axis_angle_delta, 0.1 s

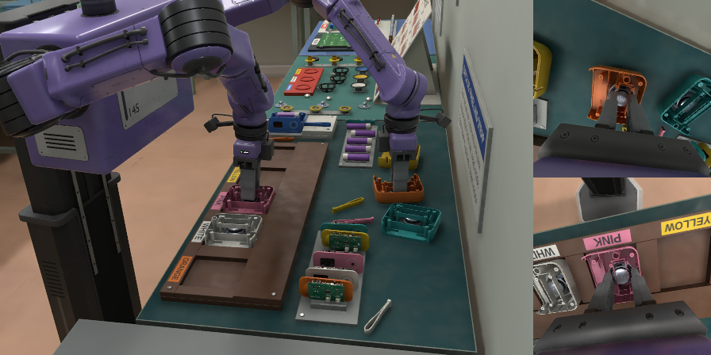R 275 97 43, -8 -2 -100, -15 99 0, 32. L 564 220 34, 0 0 -100, 32 -95 0, 20. Base. Camera 746 -914 618, -35 82 -44, 93 36 -6

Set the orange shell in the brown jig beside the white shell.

right position: 0.1 -0.1 2.1
left position: 0.0 0.0 0.0; rotation: -0.45 -0.75 -0.48 0.1; gripper: 0.0
base: 0.0 0.0 0.0
